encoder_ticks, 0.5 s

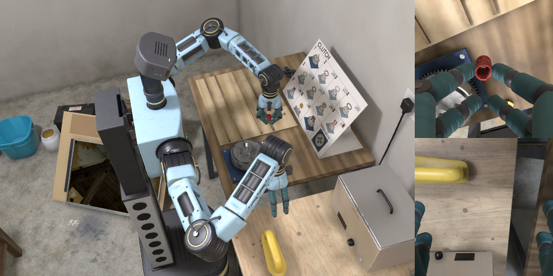R joints -6 93 33 123 -72 110 127, 340 -360 252, 0 0 -100, 0 100 0, 112, tips 19 -66 131, 19 66 131, -19 66 131, -19 -66 131. L joints 109 20 -104 91 -73 82 47, 465 28 159, 1 0 -100, 93 -36 1, 13, tips 18 14 131, 19 -15 131, -19 -10 129, -19 11 129. Torso joints 701. Base. Camera 70 -996 1335, 9 64 -76, 97 -23 -8
1983,3109,2421,3446,1233,3305,3498,112,19,-66,131,19,66,131,-19,66,131,-19,-66,131,3287,2270,868,3088,1220,2985,2586,13,18,14,131,19,-15,131,-19,-10,129,-19,11,129,701,0,0,2048

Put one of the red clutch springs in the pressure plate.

1983,3111,2421,3446,1234,3303,3499,112,19,-66,131,19,66,131,-19,66,131,-19,-66,131,3308,2096,916,3150,1252,2959,2834,0,18,11,130,19,-10,129,-19,-10,129,-19,11,129,701,0,0,2048
